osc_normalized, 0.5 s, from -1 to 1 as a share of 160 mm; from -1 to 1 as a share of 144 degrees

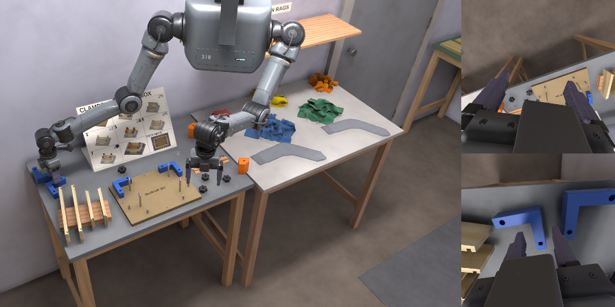R 256 -694 56, 0 0 -100, -76 -65 0, 45. L 532 -54 353, 1 0 -100, 0 -100 0, 94. Base. Camera 1651 -55 1420, -76 6 -64, 0 100 8

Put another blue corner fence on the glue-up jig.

[0.002, -0.002, -0.146, -0.002, -0.002, 0.000, 0.14, 0.000, 0.000, 0.000, 0.000, 0.000, 0.000, -1.00, 0.000, 0.000, 0.000]
